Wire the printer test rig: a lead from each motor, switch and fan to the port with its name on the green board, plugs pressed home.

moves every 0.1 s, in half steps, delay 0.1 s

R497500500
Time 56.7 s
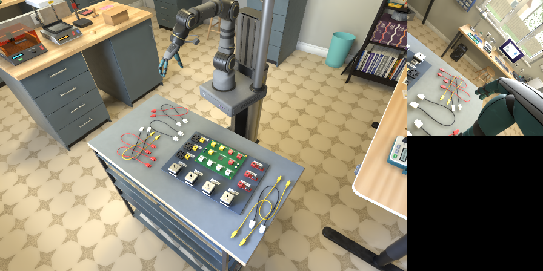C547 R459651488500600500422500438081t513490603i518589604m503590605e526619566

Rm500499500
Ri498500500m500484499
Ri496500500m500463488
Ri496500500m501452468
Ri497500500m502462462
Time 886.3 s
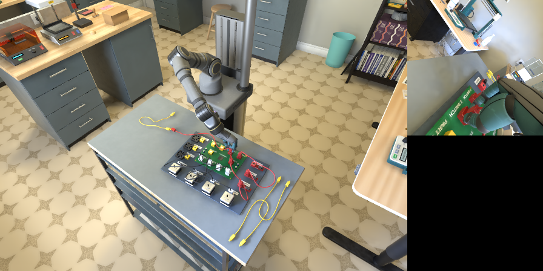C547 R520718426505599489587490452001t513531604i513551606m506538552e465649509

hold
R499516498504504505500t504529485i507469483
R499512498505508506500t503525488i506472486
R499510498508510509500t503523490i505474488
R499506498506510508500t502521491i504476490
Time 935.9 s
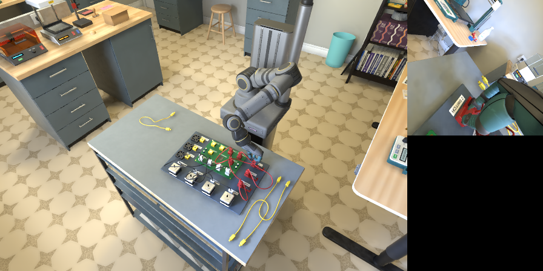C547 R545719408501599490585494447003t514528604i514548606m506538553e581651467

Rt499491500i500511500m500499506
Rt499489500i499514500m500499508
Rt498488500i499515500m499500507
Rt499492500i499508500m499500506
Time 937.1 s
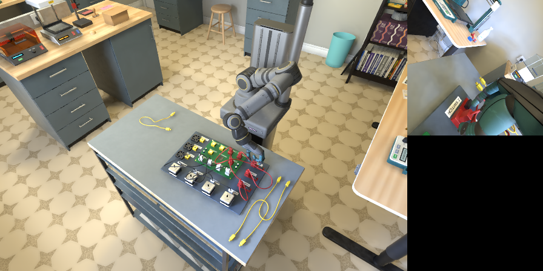C547 R545716408501599490585494447020t513517604i513562605m505537565e581650468

R487408516503502498500m500500498
R469410522508506494500e483472514
R444428532516514488500
R420452544522520483500m500500499e436472490
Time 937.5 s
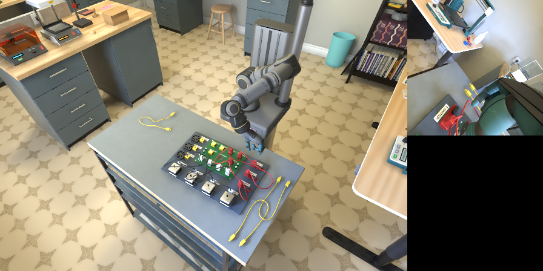C547 R541699412503600493583494444020t513517604i513562605m505537563e578643472

R400476551525522477500e410464487
R391490556526524474500e391462492
R390496557524524473500e386472491
R392498558522524473500e388482494
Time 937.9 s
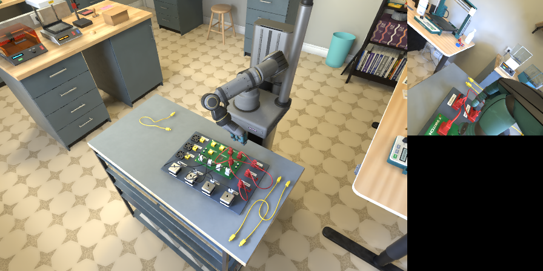C547 R523696422518598507573491432020t513517604i513562605m505537562e561637470

R411498548518520478500e410496493
R433500535513516484500e432500495
R462500520508508491500e462502497
hold
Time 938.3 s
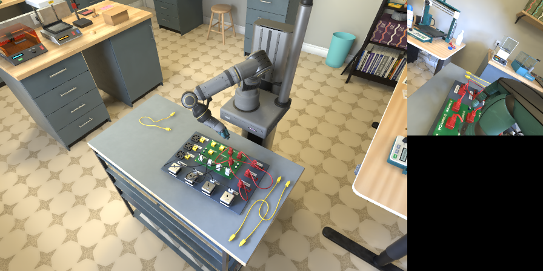C547 R511696429531594514564490424020t513517604i513562605m505537562e547636469

hold
hold
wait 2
B500498500
B500491500
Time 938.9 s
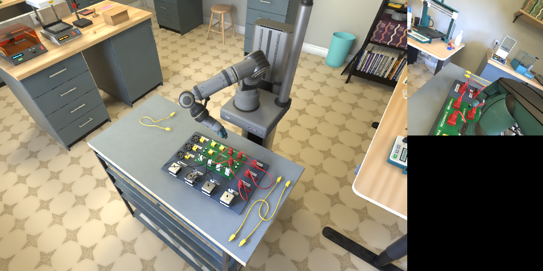C547 R510696429531594514564490424020t513517604i513562605m505537562e547636469

B500480500
B500469500
B500458499
B500449499
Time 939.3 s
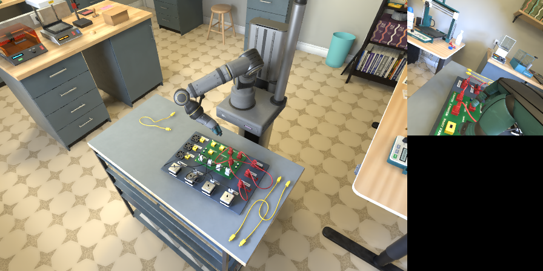C547 R503696435531594514564490424020t513517604i513562605m505537562e541636473

B500441499
B500435500
R498500501 B500431500
B500428499
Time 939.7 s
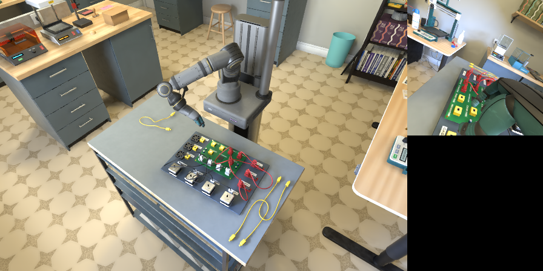C547 R484696450531594514564490424020t513517604i513562605m505537562e523636487

B500428499
B500430499
B500435499
B500441499
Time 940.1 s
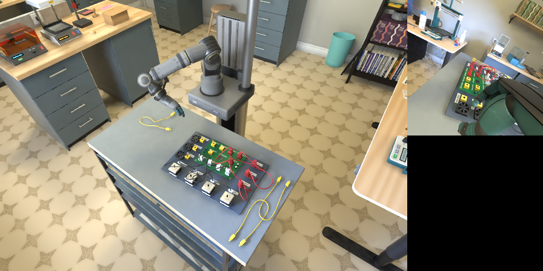C547 R461696468531594514564490423020t513517604i513562605m505537562e500636505

B500448500
B500457500
B500467500
B500479500
